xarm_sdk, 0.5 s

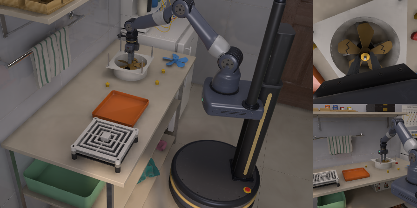R 603 -208 84, 0 1 -100, -20 -98 -1, 31. Base. Camera 402 1614 1087, 1 -81 -58, -100 -6 7
arm.set_servo_cartesian([603.3, -208.1, 84.0, -179.6, 0.2, -11.7])
arm.set_gripper_position(242)
base.move(0.0, 0.0, 0.0)

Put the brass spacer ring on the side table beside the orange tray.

arm.set_servo_cartesian([603.1, -208.1, 82.3, -179.7, 0.2, -11.7])
arm.set_gripper_position(2)
base.move(0.0, 0.1, 0.0)
